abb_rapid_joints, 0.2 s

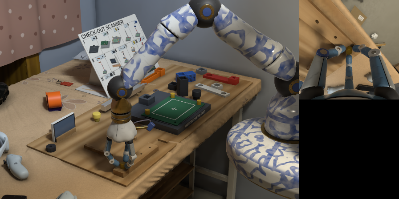R joints -26 47 12 92 -13 43 -59, 480 287 50, 0 -1 -100, -22 98 0, 22, tips 0 -19 147, 17 9 146, -17 9 146. Torso joints 503. Base. Camera -241 1282 829, 48 -77 -42, -85 -53 -1
MoveAbsJ [-25.8,46.9,12.2,92.3,-13.4,42.6,-58.6], vmax, fine, tool0;
g_MoveTo 22.4;
Set_thumb [0.0,-19.1,146.7];
Set_index [16.5,9.5,146.4];
Set_middle [-17.0,9.5,146.1];
Set_torso [502.7];
Set_base [0.0,0.0,0.0];

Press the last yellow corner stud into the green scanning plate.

MoveAbsJ [-26.0,47.5,12.0,92.4,-13.6,41.7,-58.4], vmax, fine, tool0;
g_MoveTo 14.1;
Set_thumb [0.0,-14.6,146.7];
Set_index [12.7,7.6,146.4];
Set_middle [-14.0,7.5,147.1];
